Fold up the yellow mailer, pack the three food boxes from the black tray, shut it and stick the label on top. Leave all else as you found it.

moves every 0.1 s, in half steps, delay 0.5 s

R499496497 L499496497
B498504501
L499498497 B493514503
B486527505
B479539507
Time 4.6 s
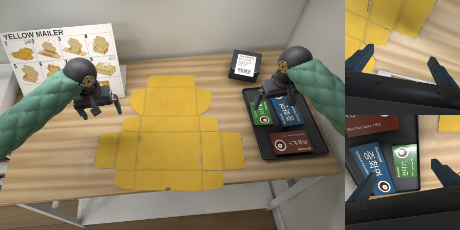C558 R580682369500600500401500484110e624620250 L430679362500600500401500484110e344634268

B474548508
B471553509
B471554510
B473550510
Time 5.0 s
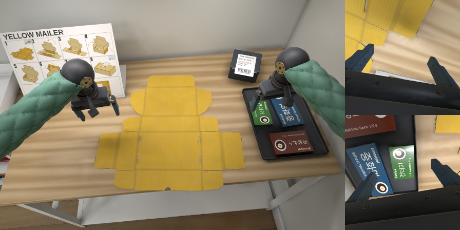C558 R577683368499600499401499483110e622620249 L427679360499600500401499483110e342634266

B476544508
B482532506
B490518504
hold
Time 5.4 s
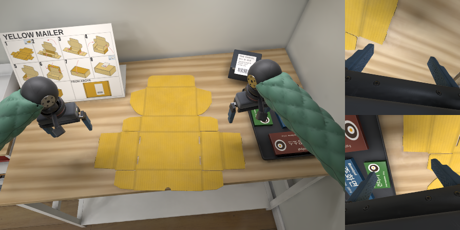C558 R553681355500600500402500481110e605620239 L403678343500600500402500481110e323634250

hold
hold
hold
hold
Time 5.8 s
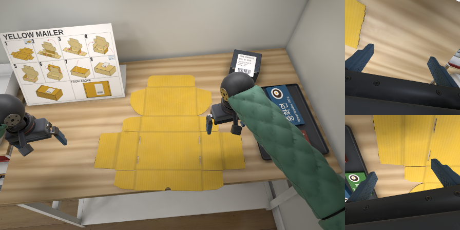C558 R536682346500600500402500479110e587620230 L386679331500600500402500479110e308634236

hold
hold
hold
hold
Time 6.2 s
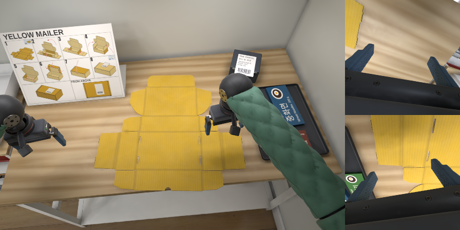C558 R536683347500600499402499479110e585620230 L386679332500600500402499478110e306634234

hold
R501492509500504500485 L524496515500504500486
R502486522500508500464 L551494536500506500465
R505486534500510500500 L578492555500510500500
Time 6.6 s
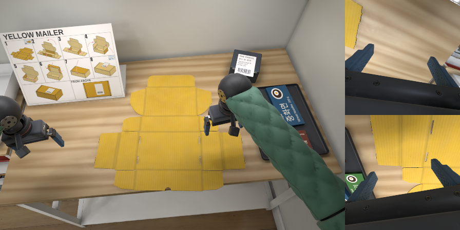C558 R535682346500600500402500478110e586620229 L385679331500600500402500478110e305634233

R506490541500512500460 L594492569500512500460
R509498546501514498460 L604496575501514498465
R510506548501516498460 L607502574503514499460
R506518541502516501476 L603510573502514501500e612468578
